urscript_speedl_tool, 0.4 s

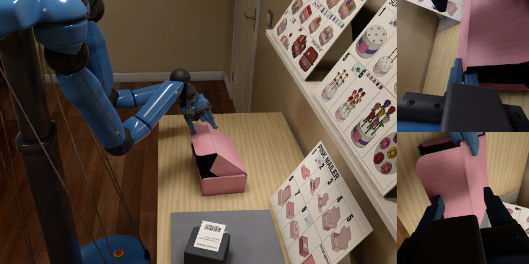R 30 832 1349, 39 92 6, 91 -39 15, 70. L 71 887 1428, 58 49 -66, -69 72 -7, 7. Base. Camera 1049, 1 54 84, 100 -1 0

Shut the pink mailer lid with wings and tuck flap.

speedl(in_tool([-0.001, -0.015, 0.067, 0.00, 0.00, 0.00]), a=5) # right
rq_move(65) # right
speedl(in_tool([0.000, 0.010, 0.002, 0.05, 0.00, 0.07]), a=5) # left
rq_move(255) # left
set_base([0.000, 0.000, 0.000])
